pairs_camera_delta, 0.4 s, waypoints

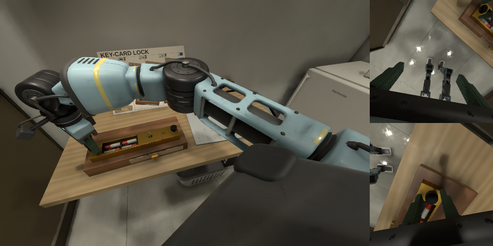R -307 79 439, 0 73 69, -85 -36 38, 36. L -292 106 130, 0 73 69, 76 -45 47, 110. Base. Head -40 43. Camera 450, 0 -73 -69

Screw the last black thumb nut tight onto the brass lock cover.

R: position x=+0 y=+0 z=+0 rotation rx=+0.0 ry=-37.8 rz=-35.5 | base forward=+0 left=+0 turn_left=+0.0
